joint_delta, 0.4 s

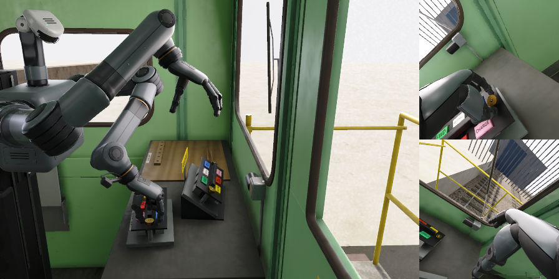R joints 80 65 -35 95 -108 99 -139, 561 -152 413, 0 0 -100, 100 0 0, 96, tips 17 -13 122, 29 106 123, 6 107 125, -18 107 121. L joints 105 12 -102 108 61 -78 131, 431 -176 83, 0 0 -100, -100 -9 0, 14, tips 16 -25 123, 25 -67 125, 6 -44 67, -13 -40 59. Torso joints 671. Base. Camera 655 -1095 639, -5 95 -31, 100 6 1

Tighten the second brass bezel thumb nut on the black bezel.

R505499501495501503498500 L473350589263747262796503t500502500i500498500m500501505r500500505 T496 B500500500
